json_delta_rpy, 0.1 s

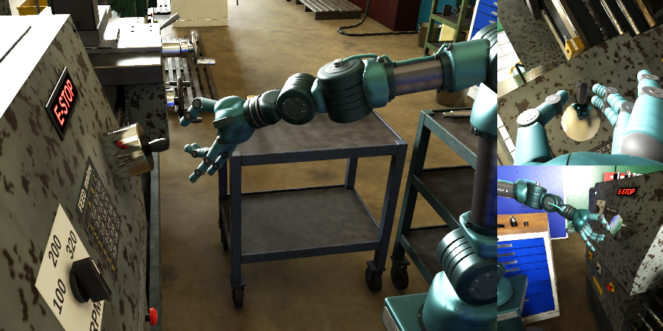R 603 -190 1248, 78 -44 -44, -22 46 -86, 36, tips 0 -28 144, 35 86 141, 12 27 147, -12 26 147, -35 86 141. Camera 640 715 1685, -15 -86 -49, -99 17 1

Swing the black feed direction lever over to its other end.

{"arm": {"position": {"x": -9.4, "y": 0.3, "z": 2.8}, "grip": 0.48, "thumb": {"thumb_x": 0.0, "thumb_y": -3.9, "thumb_z": -0.6}, "index": {"index_x": 0.0, "index_y": 3.5, "index_z": -3.9}, "middle": {"middle_x": 0.0, "middle_y": 3.5, "middle_z": 0.0}, "ring": {"ring_x": 0.0, "ring_y": 3.1, "ring_z": 0.3}, "little": {"little_x": 0.0, "little_y": 3.5, "little_z": -3.9}}}
